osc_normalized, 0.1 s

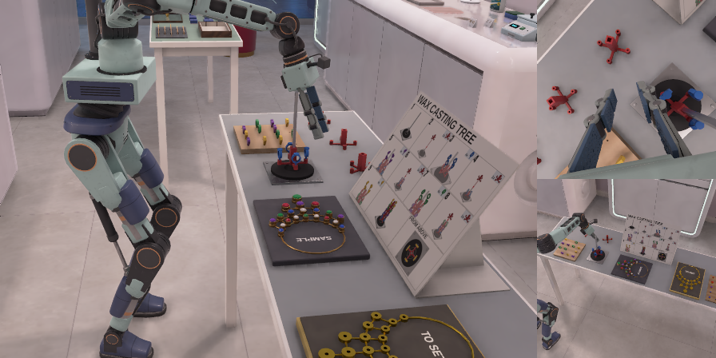R 626 -286 106, 38 -12 -92, -33 -94 -2, 37. Base. Camera 516 -1766 658, -1 90 -43, 100 3 3

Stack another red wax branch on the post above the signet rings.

[0.082, -0.008, -0.013, -0.006, -0.006, -0.113, 0.46, 0.000, 0.000, 0.000]
